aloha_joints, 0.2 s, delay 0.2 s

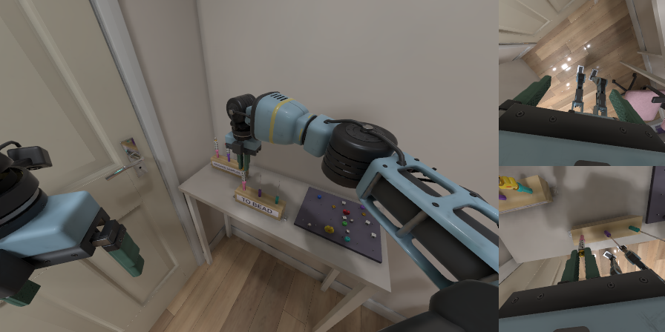R joints 120 9 -92 43 -86 92 -103, 666 -126 977, 1 0 -100, -68 -74 0, 12. L joints 154 44 -99 130 123 -87 83, 329 160 1097, 0 0 -100, 0 -100 0, 110. Torso joints 414. Base. Camera 194 -22 1336, 78 -20 -60, -25 -97 0
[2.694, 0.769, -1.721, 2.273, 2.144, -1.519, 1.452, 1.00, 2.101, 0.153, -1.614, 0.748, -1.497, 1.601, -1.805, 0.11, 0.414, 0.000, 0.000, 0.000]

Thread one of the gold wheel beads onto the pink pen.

[2.694, 0.769, -1.721, 2.273, 2.145, -1.519, 1.452, 1.00, 2.102, 0.150, -1.614, 0.744, -1.497, 1.603, -1.806, 0.07, 0.414, 0.000, 0.000, 0.000]
